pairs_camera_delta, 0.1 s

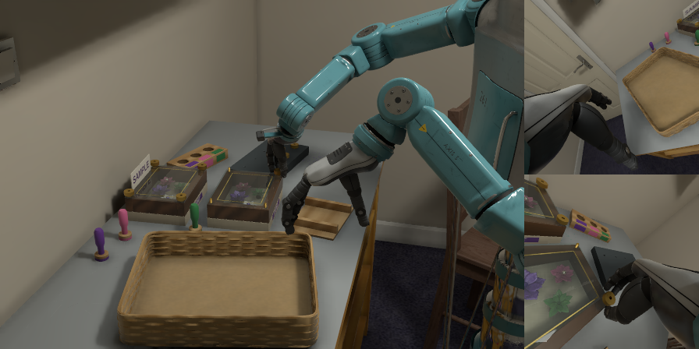R 40 -10 1664, 1 90 43, -22 -41 88, 24, tips 4 29 122, 25 67 125, 6 70 125. L 102 73 1009, 1 91 42, 100 -4 7, 96, tips 15 12 123, 21 -106 124, 4 -106 125. Base. Camera 1547, -1 -91 -42

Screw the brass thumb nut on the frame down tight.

R: position x=+1 y=+0 z=+0 rotation rx=-0.6 ry=-25.2 rz=-12.0 grip=+3 thumb thumb_x=+9 thumb_y=-2 thumb_z=+2 index index_x=-1 index_y=+1 index_z=+1 middle middle_x=+0 middle_y=-1 middle_z=+0 | L: position x=+0 y=+0 z=+0 rotation rx=-0.1 ry=+0.0 rz=+0.0 | base forward=+0 left=+0 turn_left=+0.0
